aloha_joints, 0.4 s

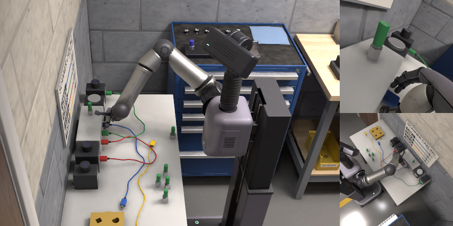R joints 133 21 25 107 87 68 -11, 526 -214 53, 37 -2 -93, -4 -100 1, 34, tips 12 16 104, 20 63 105, 5 62 105, -8 34 55. Torso joints 726. Base. Camera 393 1214 1311, -8 -76 -64, -100 6 5
[2.318, 0.361, 0.437, 1.863, 1.524, 1.192, -0.192, 0.42, 0.012, 0.016, 0.104, 0.020, 0.063, 0.105, 0.005, 0.062, 0.105, -0.008, 0.034, 0.055, 0.726, 0.000, 0.000, 0.000]

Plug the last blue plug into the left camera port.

[2.398, 0.364, 0.464, 1.925, 1.549, 1.221, -0.228, 0.42, 0.012, 0.016, 0.104, 0.020, 0.062, 0.105, 0.005, 0.062, 0.105, -0.008, 0.034, 0.055, 0.726, 0.000, 0.000, 0.000]
